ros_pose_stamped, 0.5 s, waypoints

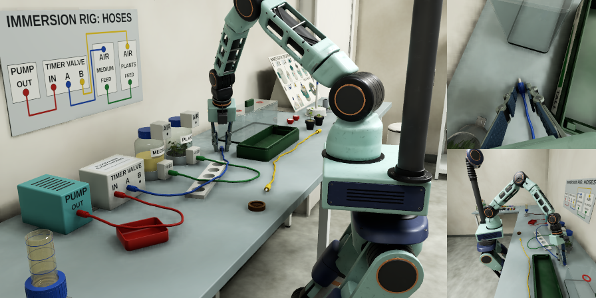R 458 -437 24, 10 -35 -93, -96 -27 0, 26. Base. Camera 111 1126 495, 20 -94 -29, -98 -21 -1
pose: {position: {x: 0.4579, y: -0.4365, z: 0.0244}, orientation: {x: 0.782, y: -0.594, z: 0.148, w: 0.114}}
gripper: {position: 0.0264}
base: {forward: 0.0000, left: 0.0000, turn_left: 0.000}

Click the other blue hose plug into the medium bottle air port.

pose: {position: {x: 0.4589, y: -0.4361, z: 0.0232}, orientation: {x: 0.783, y: -0.594, z: 0.148, w: 0.114}}
gripper: {position: 0.0176}
base: {forward: -0.0001, left: 0.0000, turn_left: 0.000}
